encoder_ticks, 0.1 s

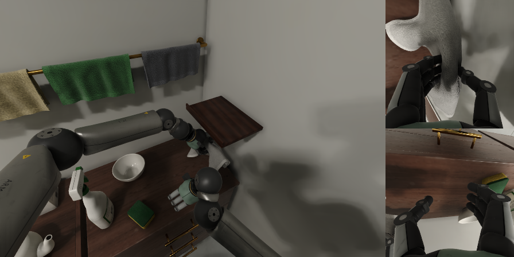R joints 5 9 -46 125 54 -101 -126, 429 -17 89, 30 30 -90, -54 84 10, 69, tips 0 -44 145, 23 43 146, 0 43 146, -23 43 147. L joints 80 10 -96 74 -40 -6 -98, 639 -155 134, 28 -57 -77, 27 -72 63, 25, tips 0 22 144, 23 -21 146, 0 -21 147, -23 -21 146. Torso joints 773. Base. Head -8 42. Camera 138 -12 706, 73 -10 -67, -14 -99 0
2108,2154,1530,3471,2666,898,618,69,0,-44,145,23,43,146,0,43,146,-23,43,147,2964,2161,956,2893,1589,1982,928,25,0,22,144,23,-21,146,0,-21,147,-23,-21,146,773,0,0,2048,1957,2525

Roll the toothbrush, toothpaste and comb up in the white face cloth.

2108,2154,1530,3471,2666,898,619,70,0,-44,145,23,43,146,0,43,146,-23,42,147,2951,2179,962,2918,1625,1964,920,11,0,19,143,23,-19,146,0,-17,146,-23,-19,146,773,0,0,2048,1957,2525
